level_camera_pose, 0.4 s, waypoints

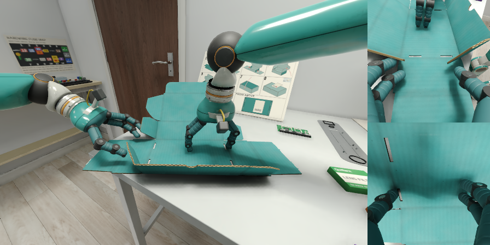R 74 232 317, -2 99 15, -100 -2 -3, 96, tips 0 -57 145, 12 56 146, -12 56 147. L -147 210 307, 81 58 -7, -8 0 -100, 83, tips 0 49 145, 12 -57 144, -12 -45 147. Base. Head -3 27. Camera 251, 0 45 89, 100 0 0
R519558329498599515400498497096t500500500i500500500m500500500 L463552327581558493492500400083t500500500i500500500m500500500 B500500500 E500500

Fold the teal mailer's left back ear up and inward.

R519562328502599515400502498100t500499501i500507501 L463553326581558493492499400112t500511501i500478497m500487500
